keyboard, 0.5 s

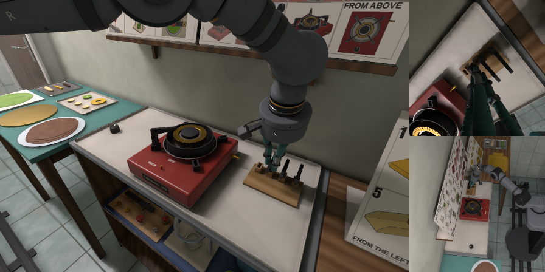R 193 353 394, 15 96 23, 83 0 -56, 15. Base. Camera 434, 0 56 83, 100 0 0

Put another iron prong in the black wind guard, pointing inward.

> a2 r19 e1 x14
